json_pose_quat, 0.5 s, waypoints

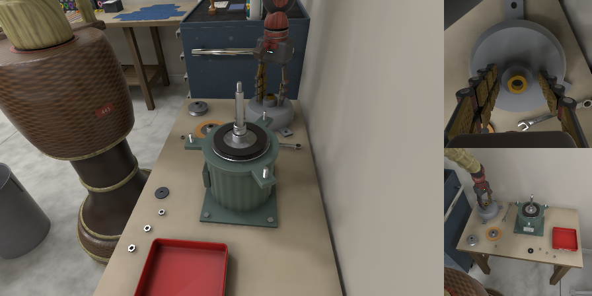R 616 327 800, 0 0 -100, 100 -7 0, 58. Camera 881 -316 1191, -45 60 -66, 83 55 -6
{"arm": {"position": [0.616, 0.327, 0.800], "rotation": [0.001, 0.732, 0.682, 0.000], "gripper": 0.058}}

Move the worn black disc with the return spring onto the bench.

{"arm": {"position": [0.618, 0.320, 0.835]}}
